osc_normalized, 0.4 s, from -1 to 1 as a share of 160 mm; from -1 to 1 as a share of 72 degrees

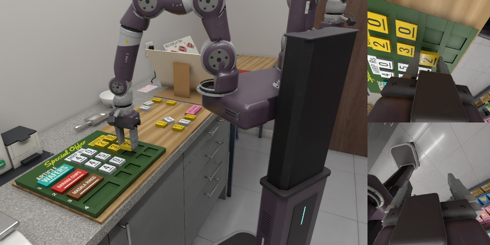R 95 -431 1223, 0 0 -100, 0 -100 0, 94. L 243 442 983, 0 -1 -100, -83 -56 0, 45. Base. Camera -610 729 1493, 76 -47 -44, -53 -85 -2

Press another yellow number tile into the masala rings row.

[0.001, 0.002, 0.001, 0.000, 0.000, 0.000, -1.00, -0.002, 0.013, -0.023, -0.004, 0.001, -0.026, 0.26, 0.000, 0.000, 0.000]
